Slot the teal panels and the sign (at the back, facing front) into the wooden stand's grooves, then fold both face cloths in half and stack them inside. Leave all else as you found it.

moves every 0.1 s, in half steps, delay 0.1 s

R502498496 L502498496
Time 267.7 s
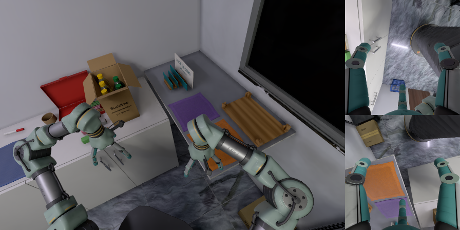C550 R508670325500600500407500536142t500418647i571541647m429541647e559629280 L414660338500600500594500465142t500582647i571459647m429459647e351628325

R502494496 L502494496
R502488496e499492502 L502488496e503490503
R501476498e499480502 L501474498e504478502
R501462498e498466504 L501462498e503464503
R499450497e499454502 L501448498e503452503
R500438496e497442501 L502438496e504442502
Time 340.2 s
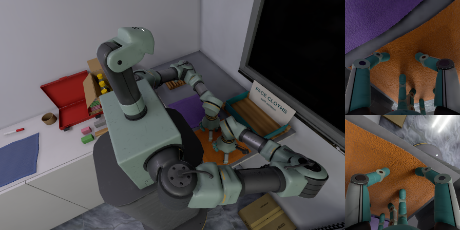C550 R541709352500600500408500461063t500460647i535519647m466519646e576633294 L528709385500600500592500539063t500540646i534480646m466480646e497644447

R501508498t500504500i496499500m504498500 L496506498502502501500t500496500i497501500m503502500
R501510498t500505500i495498500 Lt500495500i496502500m504502500
Ri496498500 L496508498
R499512497t500502500i499499500m501499500 Lt500495500i496502501
Rt500509498i489494497m511493497 L496510500500500500500t500500499
R499514497t500518495i479488493m521487493 L496512500
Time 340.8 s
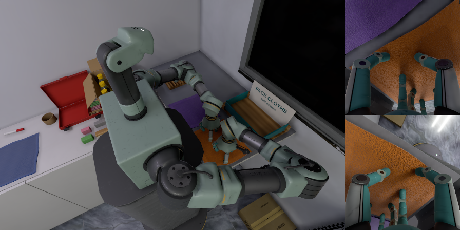C550 R542709352500600500408500461063t500461647i534520646m466520646e576633293 L528709385500600501592500539062t500539647i534481647m466481646e497644447

Rt500524492i471483488m529483488 Lt500494499i494503499m505502499
Rt500523492i476486489m527484488 Lt500485497i484509495m516508496
R494510493t500519493i484491493m517490492 Lt500477493i474514490m526514490
Rt500514496i492495498m509495497 Lt500477492i471516488m528515489
R495502496i492496499m510496498 Lt500482494i477513490m523513490
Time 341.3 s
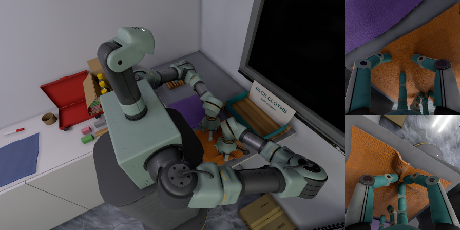C550 R542711352500600500408500461009t500484639i509504637m490504637e576634293 L528710385500600501592500539030t500524643i520489642m480489642e497645447

Rt500510498i490495497m511495497 Lt500487496i487507495m513507495
Rt500513496i487493494m514494494 Lt500490498i492504499m509504498
Rt500516495i485493493m516493493 Lt500491498i492504498m510504497
Rt500517494i483492492m517492492 Lt500488496i489506496m513506495
Rm518491491 Lt500484494i486507493m516508492
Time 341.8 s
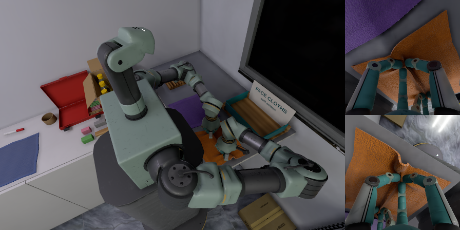C550 R542710352500600500408500461006t500487643i508504641m491504641e576634293 L528710385501600501592499539007t500515642i508496639m490496640e497645447

Rt500516492i482491490m518491489 Lt500483493i485508492m517509491
Rt500517491i482490488m519490488 Lt500483493i484509491m518509490
Lt500483492
R494506493 L492504499
R494502493 L490500498498500504500i483510489m519510488
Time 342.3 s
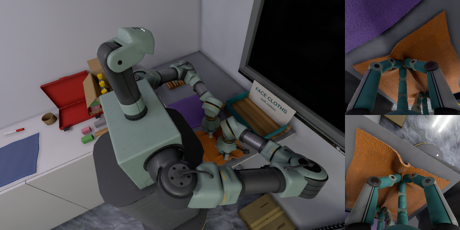C550 R542710352500600500408500461005t500488644i508504642m491504642e576633293 L528710385501600500592499539004t500512644i507495642m491495643e497645447

R492496493 L490494498
R494488493 L492486499
R495480491 L492478499t500484491
R497472490 L493468501t500483491i483511487
R499464491 L494462504m519511486
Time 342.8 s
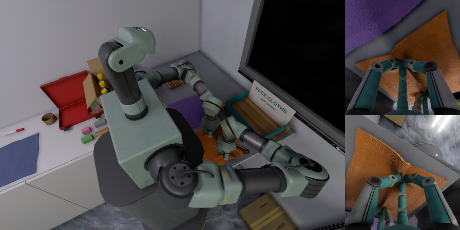C550 R542708352500600500408500461005t500488644i508505643m491504643e576632293 L527708385500600500592501539004t500511644i507495643m491495643e497643448

R501464492i481489487 L495462507
R501468492 L495470507m520511486
R501476492 L495476507i482511487
Rm520489486
R501492492
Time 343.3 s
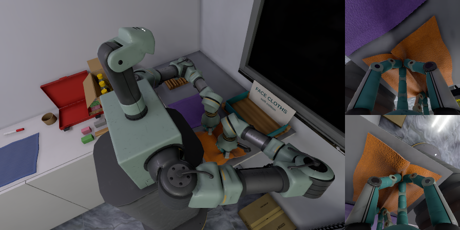C550 R542703351499600500408500461005t500488644i508505643m491504643e577629292 L527702385500600499592500538004t500511644i507495643m490495644e498640449

Lt500483490
hold
hold
R503470497e504474502 L498472506502498501500
R506442502498498499500e507454503 L501444507502496501500
R508410507e508432507 L505410509502494501500
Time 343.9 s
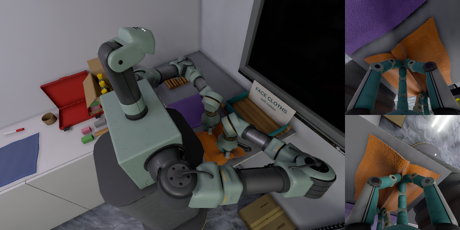C550 R542701351499600500408500461005t500488644i508505643m491504643e578626292 L527701385500600499592500539004t500511644i507495643m490495644e498638449

R512392513498496499500e507422509 L508392512502494501500
R526388530498496499500e504416517 L521388528502494501500e508446507
R542396552 L536398549502494501500e495428522
R563426578 L559426576
R582456596499498502500 L581456598
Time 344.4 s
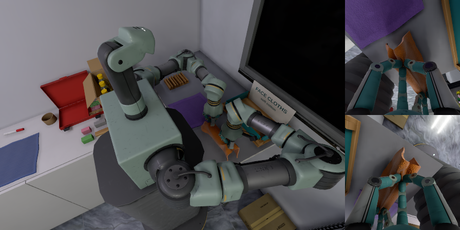C550 R547683357500600500409500459004t500488644i508505643m491504643e578612296 L531682390500600500591500542004t500511644i507495643m491495644e499626452

R599486601 L598486603
R612504596 L611504599
R622516582 L620514586
R627522569501500498500 L625520575503500499500
R627530559502500494500 L624528566504500495500
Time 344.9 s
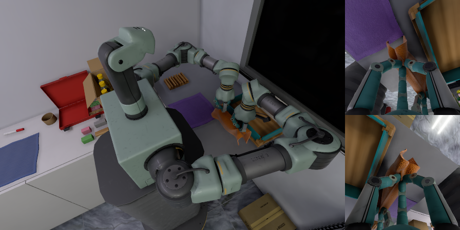C550 R566681375499600499409498458004t500488644i508505643m491504643e576611307 L551681408499600500590501543004t500511644i507495643m491495644e499621453

R623536553507500488500 L620534560506500490500
R614548549510500480500 L611546556510500480500
R607556546512500475500 L604556553512500475500
R597562542512500470500 L595562548514500471500
R593562538513500469500 L589562545515500469500
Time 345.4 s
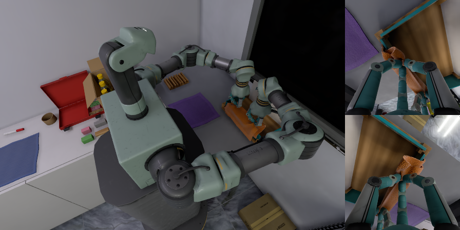C550 R591691386509600504410510458004t500488645i508504643m491504643e574617315 L576691420509599505590490542004t500511644i507495643m491495644e506625446

R581560533512500470500 L578560541514500471500
R574556530513500473500t500517490 L571556538513500473500
R563550526512500477500 L561550531512500477500
R554544520510500480500 L551542528510500480500
R539530511506500485500t500510494i488494492m513494492 L535528521508500486500t500490494i489507492m513507491
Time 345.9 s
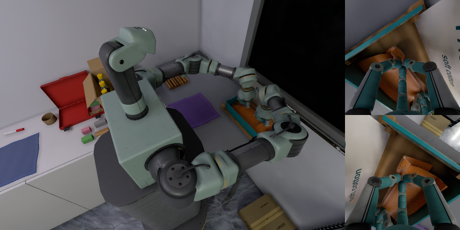C550 R604701393524597511413526459004t500488645i508504643m491504643e571626321 L589701426524596512587473541004t500511645i507495643m491495644e508634441

Rt500497499i502502500m499502499 Lt500503499i503499500m499499499
Rt500488502i513507503m488508503 Lt500513502i513493504m489493503
Rt500487502i515508503m486509503 Lt500514502i515492504m487492503
Rt500489502i514507504m486509504 Lt500512502i514493503m487492503
Rt500496501m490507503 L499498497501500498500t500504500i506497501m494496501
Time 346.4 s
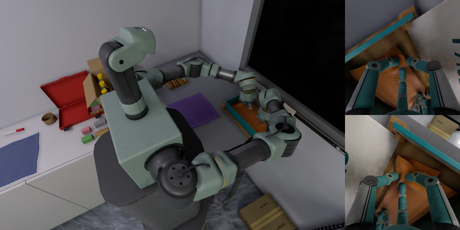C550 R608704394529595513414531460027t500477646i518510645m482510645e570628322 L592704428528595514586468540028t500524646i518489646m481489646e509635439

Ri506503502m492506502 Li503498501
Rt500501500i505503502m493505502 Lt500499500
R498500495 L496498500
R499500493 L495498502
R499502491i504503502 L494500504m500500501
